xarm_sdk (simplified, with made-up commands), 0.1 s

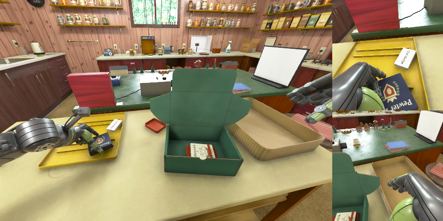R 402 -252 279, 17 54 -82, 95 -31 0, 96, tips 15 -12 123, 21 106 124, 4 106 125, -13 107 122, -28 104 102. L 419 354 41, 30 -32 -90, -73 -69 0, 69, tips 15 10 123, 15 -103 125, 6 -43 74, -10 -41 66, -22 -39 59. Base. Head 10 32. Camera 109 15 414, 84 14 -52, 17 -99 0
right.set_servo_cartesian([402.2, -252.3, 278.7, -179.8, -34.4, 71.7])
right.set_gripper_position(850)
right.move_thumb(14.9, -12.0, 123.1)
right.move_index(21.1, 105.6, 124.2)
right.move_middle(3.9, 106.3, 125.3)
right.move_ring(-12.5, 106.7, 121.6)
right.move_little(-28.2, 104.4, 102.2)
left.set_servo_cartesian([418.7, 353.5, 41.2, -180.0, -26.1, -46.6])
left.set_gripper_position(607)
left.move_thumb(15.2, 10.5, 123.3)
left.move_index(15.1, -102.8, 124.7)
left.move_middle(6.1, -43.4, 74.0)
left.move_ring(-10.2, -40.7, 65.7)
left.move_little(-21.6, -38.8, 59.5)
base.move(0.0, 0.0, 0.0)
head.move(9.6, 31.6)

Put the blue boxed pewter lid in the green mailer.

left.set_servo_cartesian([418.9, 352.8, 33.6, -180.0, -26.2, -46.6])
left.set_gripper_position(611)
left.move_thumb(15.1, 10.5, 123.2)
left.move_index(15.0, -105.1, 124.2)
left.move_middle(6.2, -43.4, 74.1)
left.move_ring(-10.3, -41.3, 65.0)
left.move_little(-21.5, -39.3, 58.8)
base.move(-0.1, -0.2, 0.0)
